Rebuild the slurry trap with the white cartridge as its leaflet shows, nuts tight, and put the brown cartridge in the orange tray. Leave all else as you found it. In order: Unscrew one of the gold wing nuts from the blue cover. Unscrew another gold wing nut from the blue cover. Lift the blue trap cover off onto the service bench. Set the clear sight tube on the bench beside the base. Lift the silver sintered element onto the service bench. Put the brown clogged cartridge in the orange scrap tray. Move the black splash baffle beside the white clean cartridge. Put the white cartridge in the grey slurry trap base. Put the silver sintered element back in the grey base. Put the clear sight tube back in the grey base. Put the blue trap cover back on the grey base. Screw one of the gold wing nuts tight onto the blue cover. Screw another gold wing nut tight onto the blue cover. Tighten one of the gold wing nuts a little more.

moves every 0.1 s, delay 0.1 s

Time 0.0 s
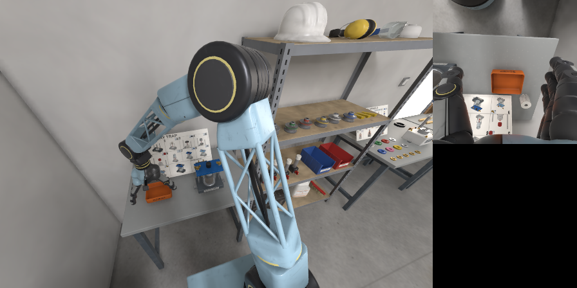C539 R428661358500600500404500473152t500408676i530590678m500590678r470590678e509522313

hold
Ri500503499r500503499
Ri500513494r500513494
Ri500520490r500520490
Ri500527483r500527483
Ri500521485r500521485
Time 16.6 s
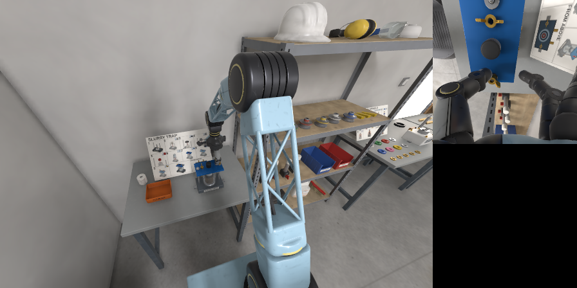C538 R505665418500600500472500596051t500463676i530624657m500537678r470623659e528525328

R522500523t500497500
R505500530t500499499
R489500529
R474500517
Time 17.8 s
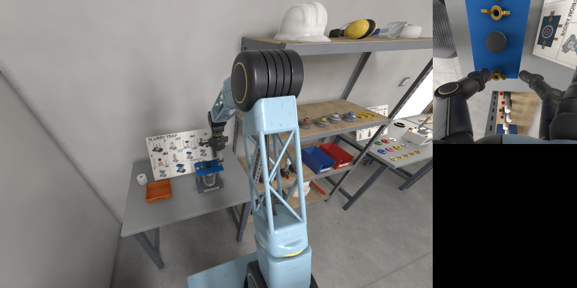C538 R508664418500600500472500596053t500461676i530624657m500537678r470623659e529526329

R507500531
R489500528
R475500519
R469499501t500502499
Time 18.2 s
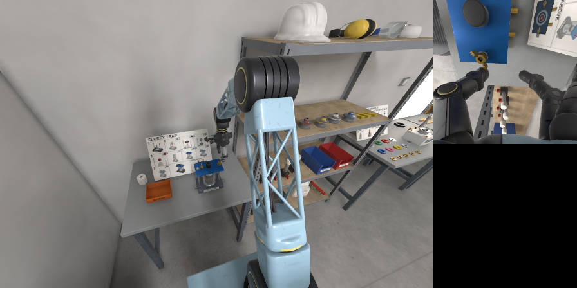C539 R508665429500600499472501596056t500458676i530624657m500537678r470623659e527531336

R471500485
R485499473t500502500
R501500468
R519500475t500499500
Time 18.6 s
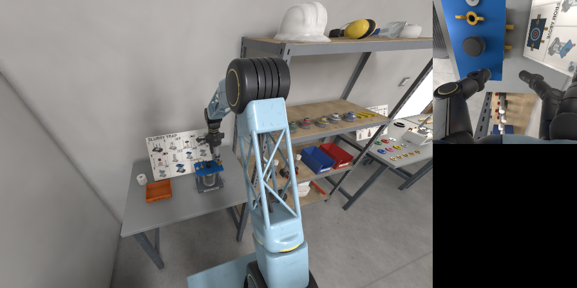C539 R500664422500600500472500596051t500462675i530624657m500537678r470623659e525527330

R530500488
R531499507t500497500
R524500521
R507500530t500498501
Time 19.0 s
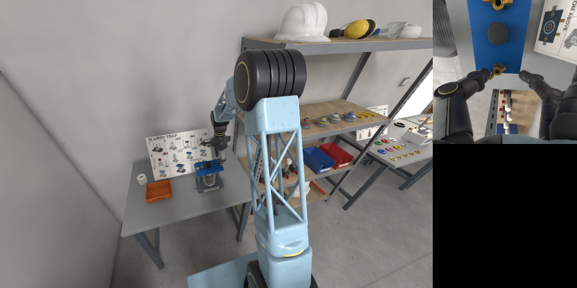C538 R510664420500600500472500596054t500460676i530624657m500537678r470623659e529527330

R490500530
R475500518t500502500
R468500503
R472499485t500504499
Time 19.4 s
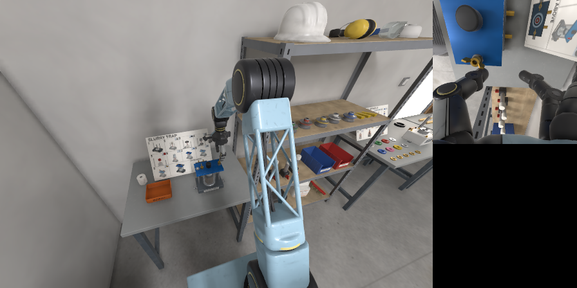C539 R505664429500600499472501596057t500457676i530624657m500537678r470623659e526531336

R483499473
R502499470
R516500475
R512500482
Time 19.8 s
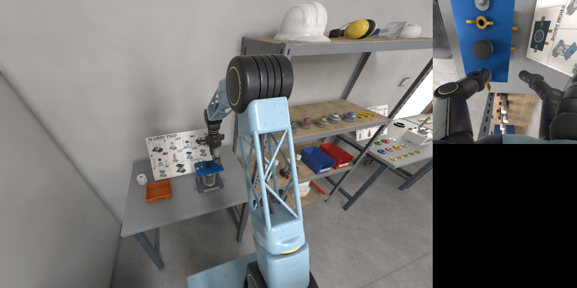C538 R501664420500600500472500596052t500461675i530624657m500537678r470623659e526526329

R503500487t500499501
R508501491
R518500495t500499500
R516500497
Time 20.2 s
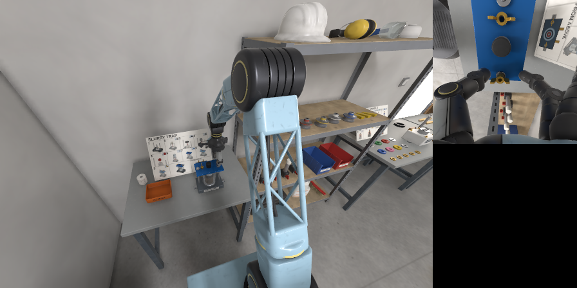C539 R506664414500600500472500596053t500460676i530624657m500537678r470623659e528524325

hold
hold
hold
R500501500500497500500t500502500m500498500r500502498
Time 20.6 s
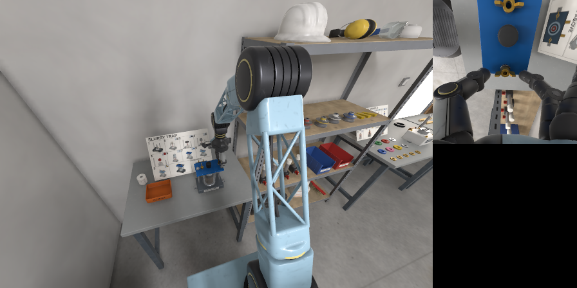C539 R508664414500600500472500596054t500460676i530624657m500537678r470623659e529524325

R499502500500495500500t500505500m500494500
Rt500508500m500491500
Rt500511500m500489500
Rt500505500m500495500
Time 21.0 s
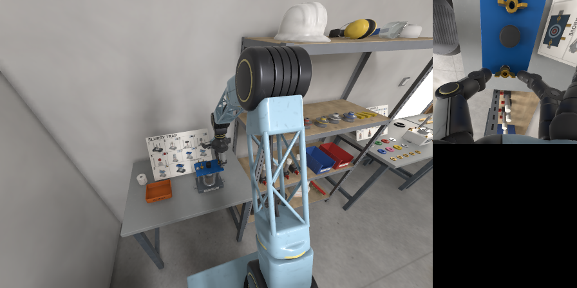C539 R508665414500600500468500595042t500465676i530624657m500531678r470622659e529524326

Rt500505500m500499500
Rt500501500m500495499
Rt500505499i500496503m500490497r500500499
Rt500507497i500493506m500485495r500496503
R500499500t500508497i500492506m500485495r500493506
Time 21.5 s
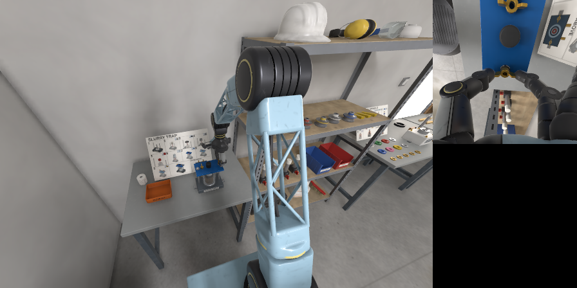C539 R508665414500600500468500595035t500469676i530622659m500528678r470620661e529524326

R500494500t500509498i500492506r500494505
R498490499i500492506r500495503
R491492496500502500500i500492505r500496503
R484498495500503500500i500492505r500498501
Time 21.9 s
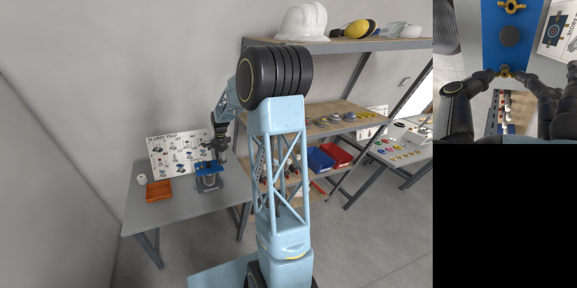C539 R507662414500600500468500595034t500470676i530612667m500527678r470609670e528523324

R485507496500503500500i500492505
R491513497500502500500i500492505
R497513499i500492505r500496502
R499510500i500494503r500494503
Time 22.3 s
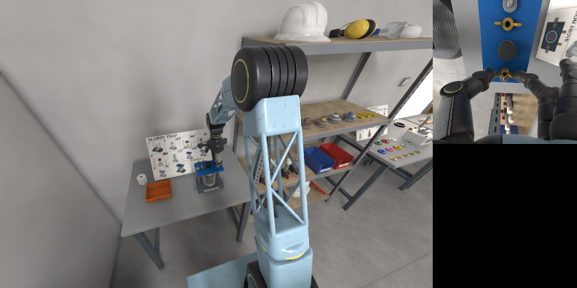C539 R502666412500600500472500596034t500470676i530602673m500527678r470608670e526524325

R500505500m500486496r500494503
Rr500494503
Ri500498501r500494503
hold
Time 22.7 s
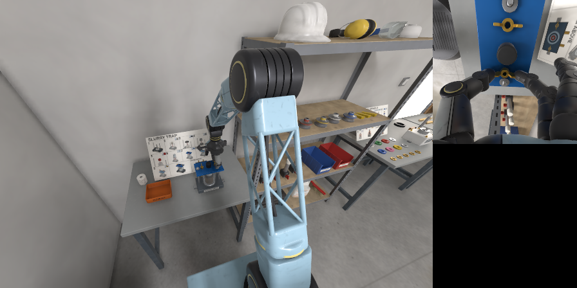C539 R502668412500600500472500596034t500470676i530597675m500527678r470600674e526525326

Rt500506498m500489497
Rt500502499i500501500m500496499r500501499
R500499500t500499500i500501499m500501500r500503499
hold
Rt500499500m500501500
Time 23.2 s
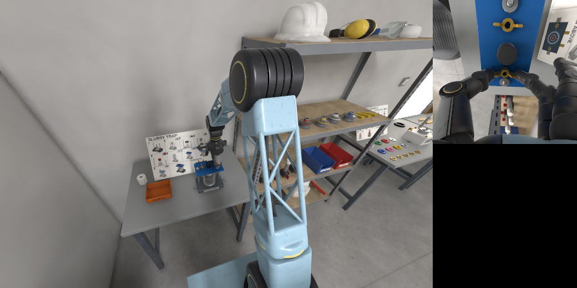C539 R502667412500600500472500596037t500469676i530596676m500529678r470601674e526525326

Rt500499500i500501500
R500499500t500497500m500503500
R500494500t500493500i500509495m500507500r500508495
R500487500t500491500i500516490m500509500r500513491
R497481499i500516490r500515490
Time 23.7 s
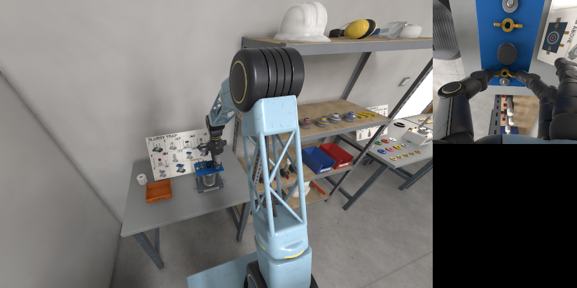C539 R502666412500600500472500596046t500464676i530602673m500534678r470604672e526524324

R492478497t500496500i500517488r500515489
R482483495r500511491
R476491493i500509493r500507494
R480501495r500504497
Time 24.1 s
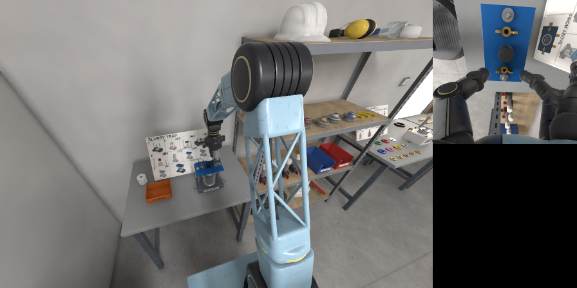C538 R496658411500600500472500596056t500459676i530621660m500539678r470621660e525522321

R488507497
R495507499
hold
hold
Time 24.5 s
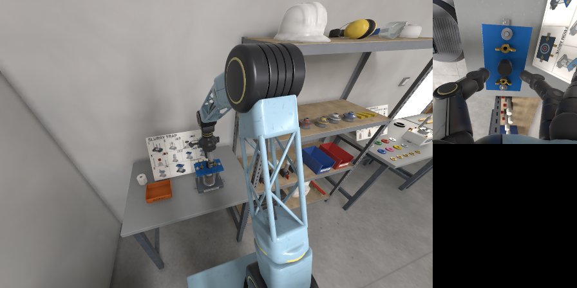C539 R492660409500600500472500596056t500459676i530625657m500539678r470624657e523523321

hold
Rr500500499
R501501500t500502500m500498500
R500507500t500505500m500494500r500501499
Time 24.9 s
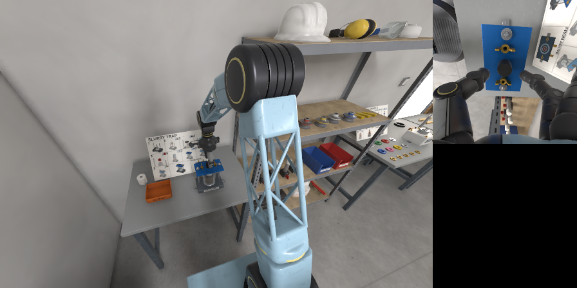C539 R492660409500600500472500596056t500459676i530625657m500539678r470623658e524523322

R500513500500501500500t500509500m500491500
R499517500t500511500m500490500
R499516500t500512500m500489500
R500510500t500512500m500489500
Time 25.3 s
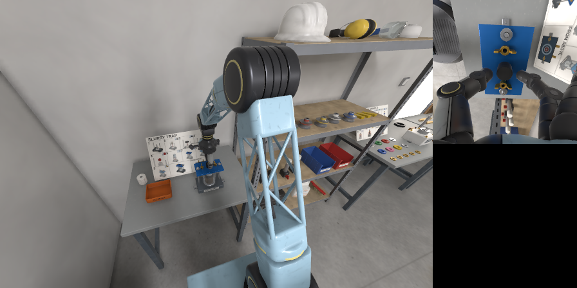C539 R492666409500600500473500596037t500468676i530625657m500529678r470625657e522525325

Rt500505499i500499501m500492498r500498502
Rt500510496i500496504m500483494r500493506
Rt500517493i500492506m500473488r500493506
Rt500518493i500492507m500472488r500492506
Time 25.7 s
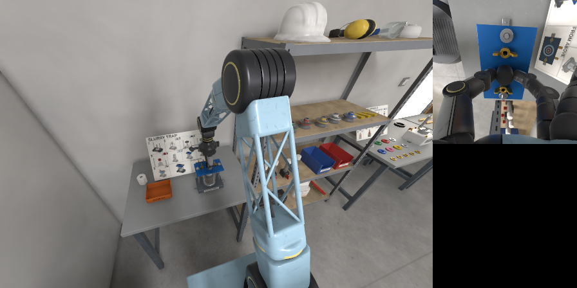C539 R492667409500600500473500596026t500474676i530622659m500523678r470621660e522525325

Rt500520493i500492506m500472488r500492506
Rt500519493i500492506r500492506
Ri500492505r500492505
Ri500492505r500492505
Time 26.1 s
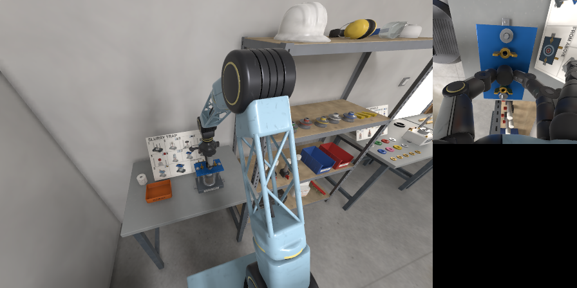C539 R492667409500600500473500596025t500474675i530612668m500523678r470611668e522525325

R500498500i500492505r500492505
R500493500i500492505r500492505
R500486500
R500479500
